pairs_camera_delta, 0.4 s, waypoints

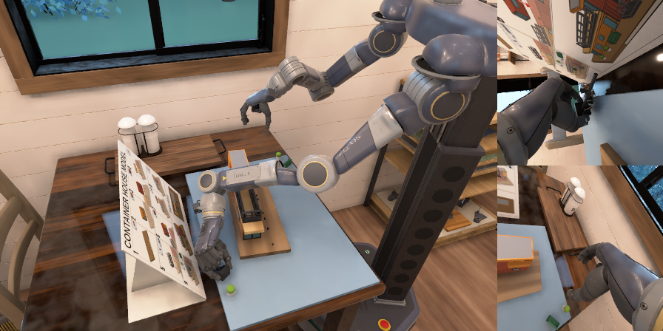R 28 -150 1148, 1 78 63, -89 -28 37, 68, tips 15 5 125, 24 88 126, 6 88 125, -10 40 66, -21 39 60. L -69 280 864, 54 84 4, 62 -43 65, 16, tips 15 -26 124, 16 -68 125, 6 -45 62, -10 -42 56, -22 -42 51. Base. Camera 787, 1 -80 -61

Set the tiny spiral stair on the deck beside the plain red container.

R: position x=+0 y=+0 z=+0 grip=-1 thumb thumb_x=+0 thumb_y=+0 thumb_z=+0 index index_x=+0 index_y=+0 index_z=+0 middle middle_x=+0 middle_y=+0 middle_z=+0 ring ring_x=+0 ring_y=+0 ring_z=+0 little little_x=+0 little_y=+0 little_z=+0 | L: position x=+7 y=-43 z=-25 rotation rx=+1.7 ry=-0.1 rz=+2.6 grip=-16 thumb thumb_x=+1 thumb_y=-13 thumb_z=-3 index index_x=+2 index_y=+13 index_z=-3 middle middle_x=+0 middle_y=+1 middle_z=+1 ring ring_x=+0 ring_y=+0 ring_z=+0 little little_x=+1 little_y=+1 little_z=+1 | base forward=+0 left=+0 turn_left=+0.0
